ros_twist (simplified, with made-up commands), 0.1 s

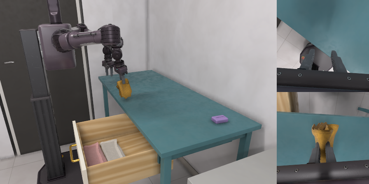R 431 -135 967, 18 13 -97, -16 98 10, 11. L 429 248 927, 0 0 -100, 58 -82 0, 40. Base. Camera 32 -1425 1383, 35 87 -35, 93 -38 -3

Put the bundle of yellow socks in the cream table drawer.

right_twist: {linear: {x: 0.001, y: -0.005, z: -0.001}, angular: {x: 0.00, y: 0.00, z: 0.00}}
right_gripper: {position: 0.007}
left_twist: {linear: {x: 0.001, y: -0.005, z: 0.001}, angular: {x: 0.03, y: -0.01, z: 0.00}}
left_gripper: {position: 0.040}
cmd_vel: {linear: {x: -0.169, y: -0.236}, angular: {z: -0.26}}
